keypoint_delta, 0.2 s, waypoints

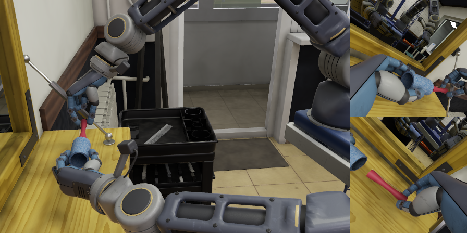R -207 334 705, 3 98 -18, -98 0 -17, 4, tips 13 29 104, 13 52 105, 5 38 53, -8 36 47. L -181 338 557, -17 2 98, 98 -7 17, 29, tips 13 -18 105, 18 -60 106, 3 -60 105, -10 -53 102. Camera 457, 0 42 91, 100 0 0

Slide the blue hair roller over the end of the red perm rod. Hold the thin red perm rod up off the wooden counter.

R500500499495500500504500501t500509498i501492498m500500500r500499501 L500500500486501497514499502t500490498i500507499m500504499r500500500
